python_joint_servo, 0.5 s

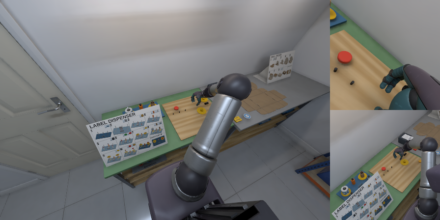R joints 54 48 11 81 39 34 -82, 539 -364 109, 0 0 -100, 100 8 0, 35, tips 15 22 124, 24 72 125, 7 71 125, -10 40 66, -21 39 60. Torso joints 700. Base. Camera 15 122 764, 62 -25 -75, -37 -93 0
arm.servo_j([0.941, 0.837, 0.194, 1.408, 0.678, 0.601, -1.431])
arm.gripper.move(0.035)
arm.move_thumb(0.015, 0.022, 0.124)
arm.move_index(0.024, 0.072, 0.125)
arm.move_middle(0.007, 0.071, 0.125)
arm.move_ring(-0.010, 0.040, 0.066)
arm.move_little(-0.021, 0.039, 0.060)
torso.move(0.700)
base.move(0.000, 0.000, 0.000)

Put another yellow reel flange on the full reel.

arm.servo_j([1.015, 0.906, 0.137, 1.328, 0.714, 0.615, -1.445])
arm.move_thumb(0.015, 0.021, 0.124)
arm.move_little(-0.021, 0.039, 0.059)
torso.move(0.699)
